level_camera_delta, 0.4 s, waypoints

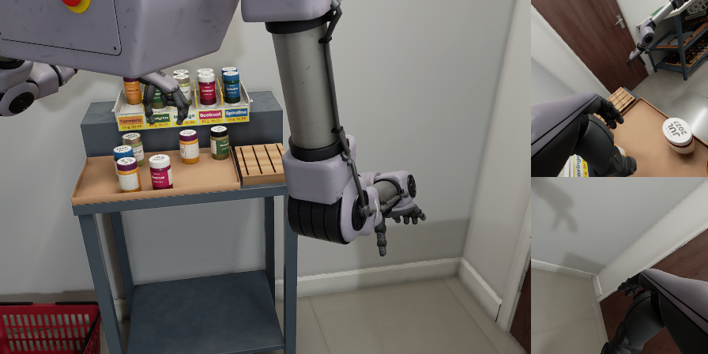R 284 624 923, 27 96 5, 55 -20 81, 96, tips 15 -12 123, 26 105 124, 5 106 125, -16 106 122, -40 102 103. L -265 423 1170, 0 100 -5, -100 0 2, 56, tips 15 -11 125, 24 -82 126, 5 -82 125, -11 -40 66, -27 -38 60. Base. Camera 1365, -1 45 89, 100 2 0

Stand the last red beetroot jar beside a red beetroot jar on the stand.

R500500500500500500500 L491545411505529500501t500501500i500500500m500500500r500500500l500500499 B500500500
